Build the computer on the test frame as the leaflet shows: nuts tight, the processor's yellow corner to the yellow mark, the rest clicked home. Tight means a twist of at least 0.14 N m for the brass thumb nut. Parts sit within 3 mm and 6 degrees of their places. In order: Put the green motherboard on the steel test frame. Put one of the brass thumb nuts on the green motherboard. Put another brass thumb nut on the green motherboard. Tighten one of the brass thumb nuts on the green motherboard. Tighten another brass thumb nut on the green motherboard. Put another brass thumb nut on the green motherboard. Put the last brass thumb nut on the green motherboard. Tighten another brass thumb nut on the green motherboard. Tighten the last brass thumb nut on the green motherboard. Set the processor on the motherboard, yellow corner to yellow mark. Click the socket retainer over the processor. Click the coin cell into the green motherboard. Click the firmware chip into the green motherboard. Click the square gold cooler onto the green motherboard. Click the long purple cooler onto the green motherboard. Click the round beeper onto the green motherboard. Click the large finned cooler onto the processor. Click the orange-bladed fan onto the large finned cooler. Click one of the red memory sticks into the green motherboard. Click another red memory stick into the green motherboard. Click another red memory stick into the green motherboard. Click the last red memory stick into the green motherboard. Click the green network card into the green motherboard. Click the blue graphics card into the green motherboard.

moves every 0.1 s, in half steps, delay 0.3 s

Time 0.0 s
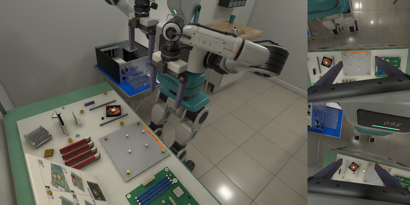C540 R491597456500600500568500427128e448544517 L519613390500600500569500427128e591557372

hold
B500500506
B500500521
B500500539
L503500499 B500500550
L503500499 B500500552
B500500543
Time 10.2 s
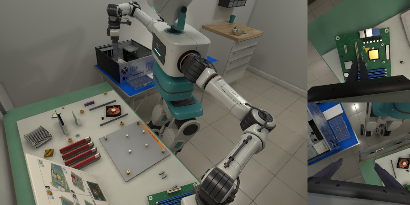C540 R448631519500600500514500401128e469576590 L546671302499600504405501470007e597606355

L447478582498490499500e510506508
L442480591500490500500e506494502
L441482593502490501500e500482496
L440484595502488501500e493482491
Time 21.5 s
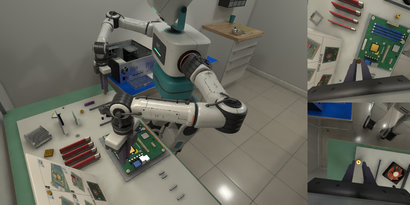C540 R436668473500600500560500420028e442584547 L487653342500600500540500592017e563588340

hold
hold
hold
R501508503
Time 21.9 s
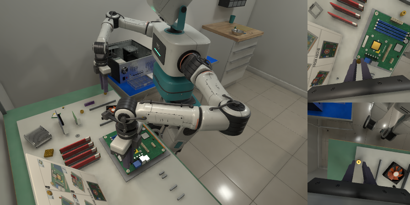C540 R436668473500600500560500420028e442584547 L488656342500600499539500592017e563588340

R501518503501500498500
R501524503
R500522500
R500516500
R500508500
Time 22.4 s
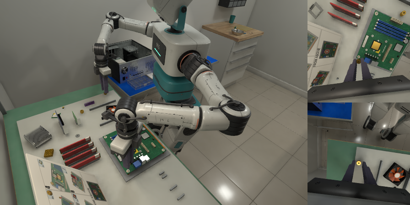C540 R436671474500600500560500420028e441585547 L488656342500600499539501592017e563588340

hold
hold
R500500500500500500472
hold
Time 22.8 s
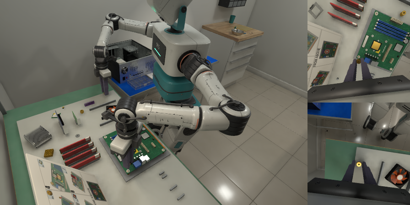C540 R436673474500600500560500420028e441586546 L488656342500600499539501592017e563588340

hold
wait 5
R500484500 L510480517500524500500
R500470500 L520458536500550500500
R502464501 L528448548501564498500
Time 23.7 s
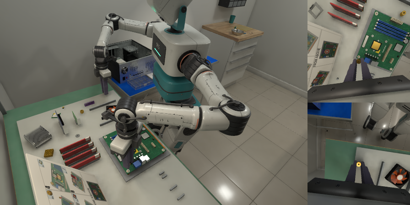C540 R436673474500600500560500420017e441586546 L488656342500600499539500592017e563588340

R502466501e504474501 L528450552501570498500
R498466499e504474501 L528452552501572498500
R500468500e503482499 L530452553503572499500
R500482500e501494503 L530454553503572499500
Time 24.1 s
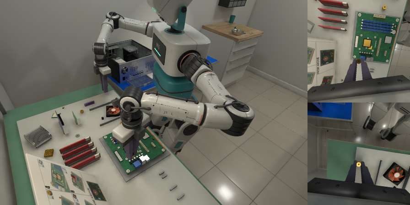C540 R437667474500600500560500420017e442582547 L492647350500600499570501571017e567589341

R500494500 L529456551501572498500
L526462547501566498500
L522470541501556498500
L514484525501534498500
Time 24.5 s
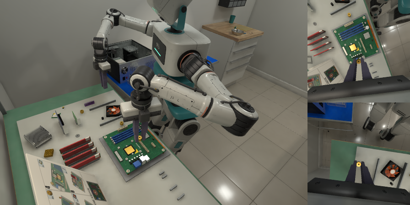C540 R437662474500600500560500420017e442580547 L499637361499600500597501523017e569589341

hold
hold
hold
B500500501
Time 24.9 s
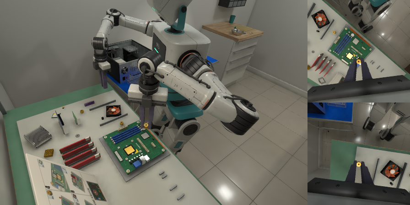C540 R436662474500600500560500420017e442580548 L503631368500600500599500489017e568588341

B500500507
B500500519
R501500498 L501500498 B500500533
B500500545
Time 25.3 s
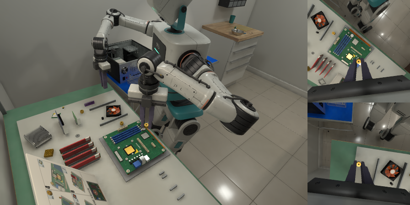C540 R436662474500600500561500420017e442580547 L503631368500600500599500490017e569588341

B500500555
R501500498 L502500501 B500500563
B500500570
B500500573
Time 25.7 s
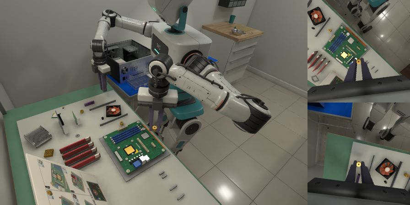C540 R438662461501600500569500428017e434580532 L516631364500600500600500501017e587588346

B500500574
B500500572
B500500568
B500500561
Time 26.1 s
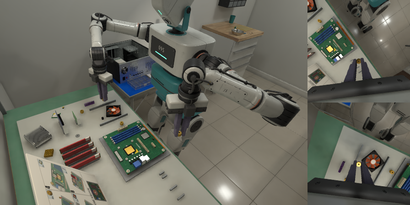C540 R444662438500600501583500444017e425580506 L541631360500600500597500522017e615588358

B500500552
B500500541
B500500528
R497500501 L498498499 B500500515
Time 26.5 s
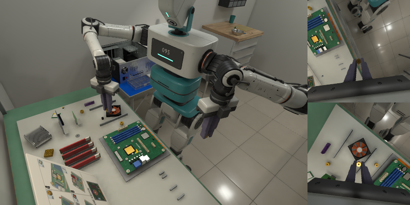C540 R454662418500600501592500462017e422580482 L565631361500600500591500541017e637588373

R497500503
L498500499
hold
hold
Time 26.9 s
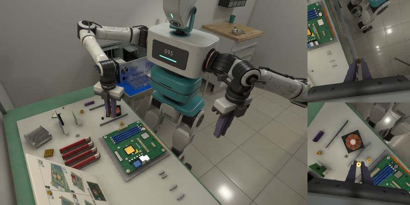C540 R459662412500600501595500469017e422580476 L574631362500600500588500548017e643588378

hold
R529494499500484500500 L463506491500492500500
R557488497500466500500 L425512483500482500500
R575488496500454500500 L406520477500478500500
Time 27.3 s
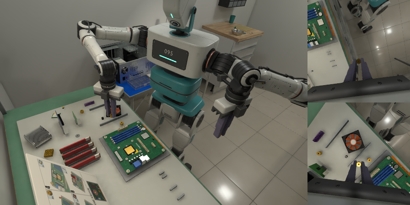C540 R459662412500600500595500468017e422580476 L573631362500600500588500548017e642588377

R584492495500450500500 L398526474499478502500
R590496495500448500500 L396528475499478502500
R588498495500448500500 L396530475499476502500e408466461
R579504495500452500500 L396532475499476504500e407470469
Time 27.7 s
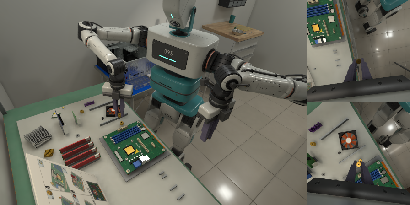C540 R474659411500600501600500499017e426579468 L554635358501600501580499560017e627578367

R566510497501460498500 L396532475497476503500
R540516497501478498500 L396534475497476503500
R513520499 L396536473499476502500
R500514500498500499500 L398536474499476502500
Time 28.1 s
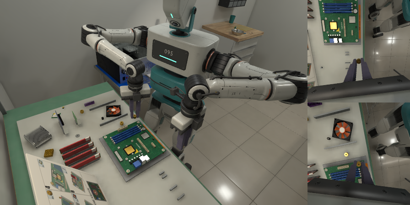C540 R491660410499600501594500535017e434580456 L532642352501600500568499573017e606572359

R498506499 L398538476499476502500
L398538476497478503500
L400540475497478503500e397522508
L408540476497478501500e401522516
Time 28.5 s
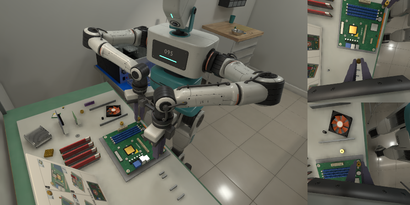C540 R493663410500600500593500538017e435581455 L513649348501600501556499583017e589573356

L422540479499482502500
L453534488499490502500
L484526496
L499514497
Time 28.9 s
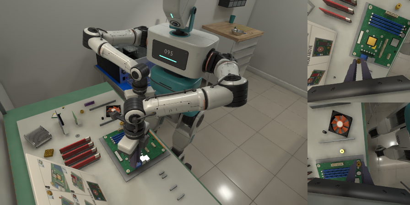C540 R493663410500600500593500537017e435581455 L492658343501600500541499591017e566578358

L501506498499500502500
hold
hold
hold
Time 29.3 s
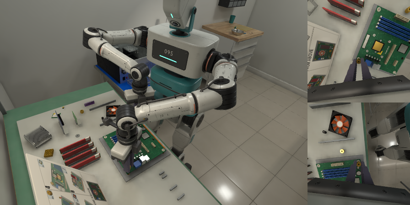C540 R493663410500600500593500537017e435581455 L488663342500600500539500592017e559582360

R497502501 L500502500
R497504501 L498504499499500497500
R497508501 L498506499
R500510500 L500510500
R500510500 L500512500
R500510500 L500510500
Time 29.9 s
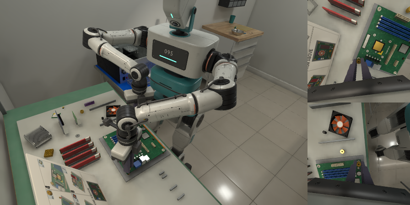C540 R492664410500600500593500537017e434582455 L488664342501600499539500592017e559582360

hold
hold
R500500500
hold
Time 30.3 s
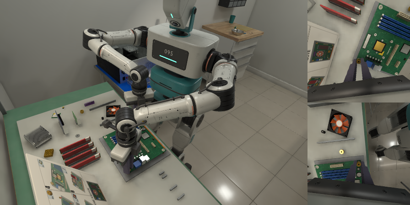C540 R492666410500600500593500537017e434583455 L488666342501600499539500592017e559583360

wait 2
R500502500501546498504 L498502499500546500504
R500502500501592498500 L498502499502592501500
R500502500500608500500 L498502499502608501500e501506498
R500502500500608500500 L500502500501608498500
R499502502500608500500 L499502502501610498500
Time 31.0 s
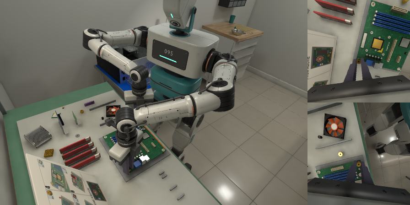C540 R492666410500600500600500504017e434583455 L488666341501600499567500574017e559584359

R499502502500610500500e502488501 L499502502503610499500
R499502502500610500500 L499502502503610499500e500506500
R497502501500610500500 L502502501501610498500
R497502501500608500500 L502502501501610498500
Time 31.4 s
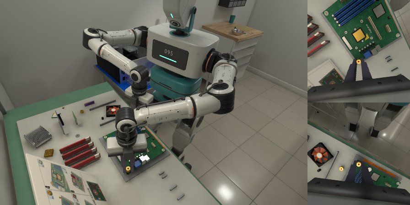C540 R493666410500600500571500430017e435581455 L488666341501600499600499501017e559586359

R497502501500608500500 L502502501501610498500e498504499
R497502501500610500500 L502502501501610498500
R497502501500610500500 L502502501501610498500
R499502502500610500500 L504502501501610498500e498502499
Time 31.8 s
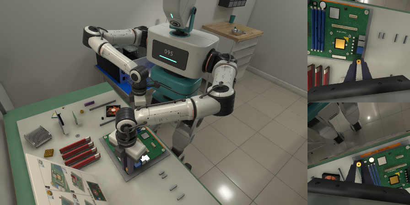C540 R493666410500600500497500400017e435579455 L487666341500600499568499427017e560587359

R499502502500610500500e504486500 L504502500501608498500
R499502502500610500500 L503502499501608498500
R499502502502610501500 L503502499501610498500
R499502502502608501500 L503502499499610497500e496502500
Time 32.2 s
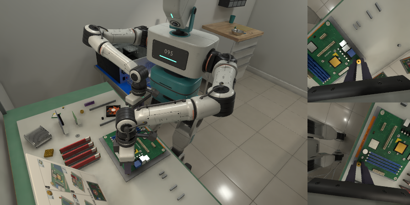C540 R493666410500600500431500427017e435578455 L487666342500600499502499400017e560588359

R499502502500608500500 L503502497499610497500
R499502502500610500500 L503500497501610498500
R499502502502610501500e507484499 L503500497501610498500e499502497
R499502502503610499500 L501500496501610498500
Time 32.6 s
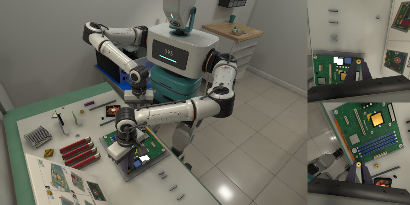C540 R492666410500600500401500511017e436575455 L487666342501600499421500439017e560589359

R499502502500610500500 L501500496500610500500
R499502502500608500500 L501500496500608500500e498498499
R499502502502608501510 L501500496500608500510
R499502502503610499506 L500500496500610500506
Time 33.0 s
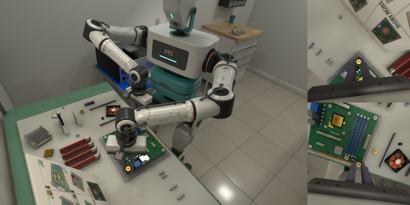C540 R492666410500600500441500581017e438572455 L488666342501600500402501517017e560590359

R499502502500594500500e509482499 L499500497500594500500
R500502500500516500500 L499500497498516499500
R501498498500430500500e500500500 L500500500498432499500e500494500
R500500500500392500500 L500500500499392502500
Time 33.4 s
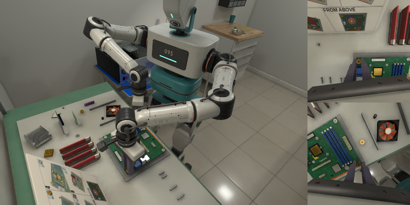C540 R492666410500600500515500599025e439569455 L488666342501600500442501582027e560591359

R500500500500386500500 L498500499499384502500
R500500500500384500500 L500500500500384500500e499492502
R500500500500384500500 L500500500498386499500
R500500500500384500500 L500498500498386499500
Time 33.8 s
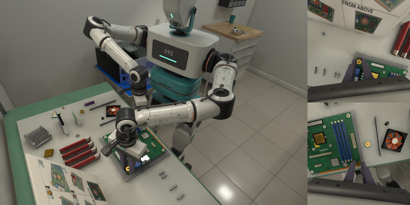C540 R492666410500600500461500592023e439570455 L488666341501600499408501539023e560590359

R500500500500386500500 L499500502499384502500e498496499
R501500498498386499500 L500502500499384502500
R500500500500384500500 L500500500499386502500
R500500500500384500500 L500500500500386500500e499492502
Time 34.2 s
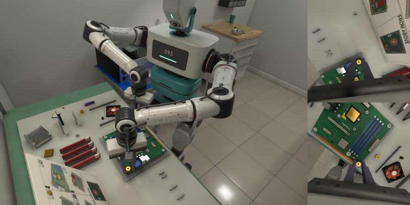C540 R492666410500600501402500519023e437575455 L488666342501600500416500445023e560589359

R501500498500386500500 L500500500500384500500
R500500500500386500500 L500500500500384500500
R500500500500384500500 L500500500500386500500
R500500500500384500500e497506501 L500500500498386499500e497490503
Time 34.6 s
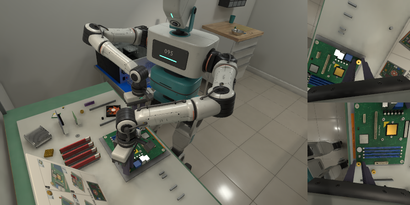C540 R492666410500600500422500437023e436578455 L488666342501600500488500401023e560588359

R499500502500386500500 L500500500498384499500
R500500500500386500500 L500498500499384502500
R500502500500384500500 L500500500499384502500e500494500
R500500500500384500500 L500502500500386500500
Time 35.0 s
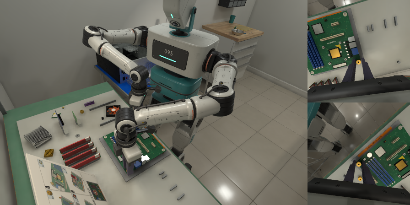C540 R492666410500600500498500400023e435580455 L488666342501600499568499427023e559587359

R500500500500386500500 L500500500500386500500
R500500500500386500500e501504498 L500500500499384502500e497492501
R500500500500384500500 L500500500499384502500
R500500500500384500500 L500498500499386502500
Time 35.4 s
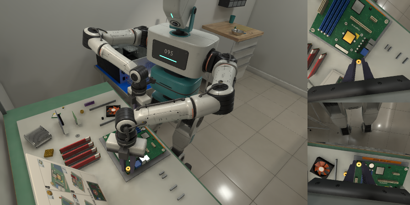C540 R492666410500600500575500434023e434582455 L488666342501600500600499505023e559586359

R500500500500386500488 L500500500500386500489e497488503
R501500498500386500500 L500500500498384499500
R500500500500400500500 L500500500498400499500
R500500500499480502500 L500500500500482500500
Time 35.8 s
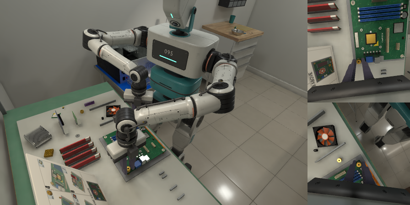C540 R492666410500600501599499515023e434584455 L488666342501600500561500579023e559584360

R500500500499568502500e503490499 L500500500502568501500
R500500500500608500500 L500500500502608501500
R500500500500616500500 L500500500500614500494e501504498
R499500502500616500500 L500500500500614500500
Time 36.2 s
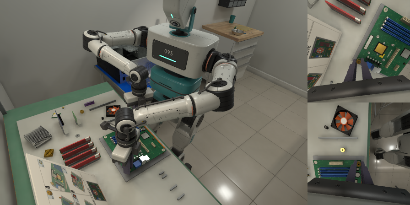C540 R492666410500600500591500541016e434584455 L488666342501600500538500593017e558584360

R499500502500614500500 L500500500503616499500
R499500502500614500500e502488501 L500500500501616498500e498504499
R499500502500616500500 L500500500501616498500
R499500502500616500500 L502500501501616498500
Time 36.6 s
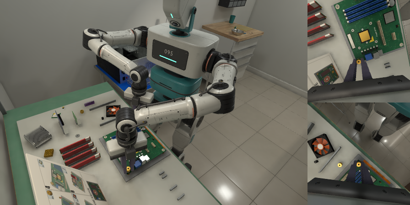C540 R493666410500600500585500447016e434582455 L488666342501600500598500521017e559586359

R499500502500616500500 L502500501501614498500e498506499
R499500502500614500500 L502500501501614498500
R497500501500614500500e502488501 L502500501501616498500e497500501
R497500501500616500500 L502500501501616498500
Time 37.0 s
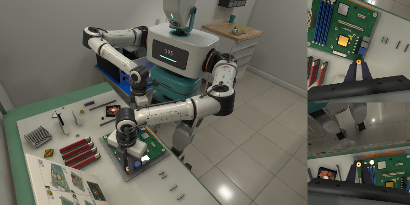C540 R493666410500600500525500403016e435581455 L488666342500600499585499448017e560587359

R499500502500616500500 L503500499501614498500
R499500502500616500500e504484500 L503500499501614498500
R499500502500616500500 L503500499501616498500
R499500502502614501500 L503500499501616498500e502500501
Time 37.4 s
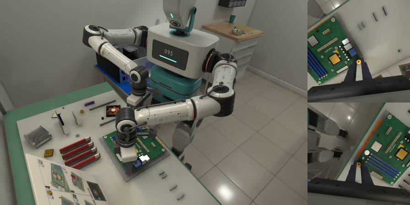C540 R493666410500600500434500425016e436579455 L487666342500600500504500400017e560588359

R499500502502614501500 L503500499501614498500
R499500502500616500500 L503500499501614498500
R499500502500616500500 L501500498501616498500e499498502
R499500502500616500500 L501500498500616500500
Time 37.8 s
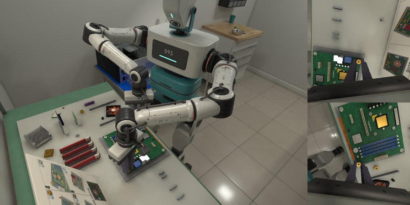C540 R492666410500600500400500502016e437575455 L488666342501600500426500432017e560589359

R499500502500616500500 L501500498500614500500
R499500502500614500500e506482500 L501500498501614498500
R499500502500614500510 L501500498501616498510
R499500502501616498507 L501500498500616500506e498500499
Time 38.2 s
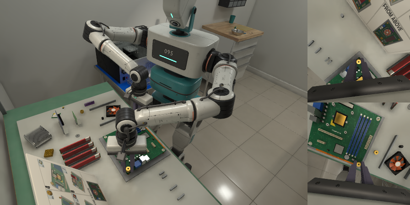C540 R492666410500600500438500578016e437573455 L488666342500600500401500513017e560590359

R499500502501608498500 L501498498500606500500
R499500502502566501500 L501498498500566500500
R500498500502524501500 L501498498500524500500
R501498498500504500500
